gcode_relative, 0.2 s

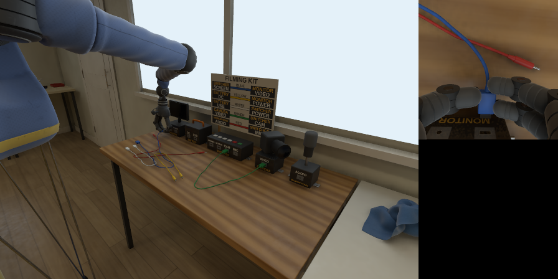R 888 11 34, -1 8 -100, 31 95 7, 10, tips 0 -20 159, 15 8 161, -15 17 160. Base. Camera -228 -840 540, 84 39 -38, 42 -91 -1

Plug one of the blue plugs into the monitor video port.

G91 G1 X2.3 Y-1.0 Z-0.8 A0.0 B0.0 C0.0 S0.0
